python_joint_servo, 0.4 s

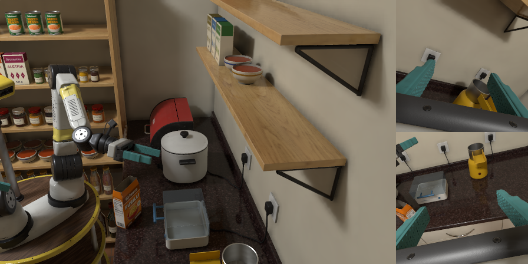R joints 38 -19 -6 114 55 84 79, 422 -235 1332, 61 65 -45, 73 -68 1, 110. L joints -23 -14 -5 137 61 -50 140, 565 215 1306, 92 38 -12, 40 -87 29, 86. Camera 1263 -466 1917, -52 71 -47, 80 60 2
right.servo_j([0.671, -0.325, -0.099, 1.986, 0.964, 1.474, 1.386])
right.gripper.move(0.110)
left.servo_j([-0.404, -0.244, -0.080, 2.390, 1.067, -0.872, 2.450])
left.gripper.move(0.086)

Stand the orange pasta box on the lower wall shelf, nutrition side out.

right.servo_j([0.671, -0.325, -0.100, 1.985, 0.963, 1.476, 1.386])
left.servo_j([-0.476, 0.060, 0.067, 2.371, 1.260, -1.411, 2.578])
